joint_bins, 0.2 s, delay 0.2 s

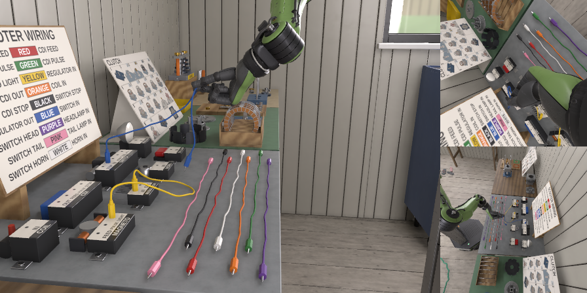R joints -44 77 130 -86 -96, 335 -512 225, 76 -65 -8, -35 -30 -89, 0, tips 16 41 126, 17 51 126, 6 45 63, -10 43 56. Torso joints 817. Base. Camera 848 295 358, -56 -78 -28, -81 58 0

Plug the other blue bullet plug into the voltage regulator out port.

134 119 127 134 116 0 128 128 128 128 128 128 128 128 128 128 128 128 128 128 128 128
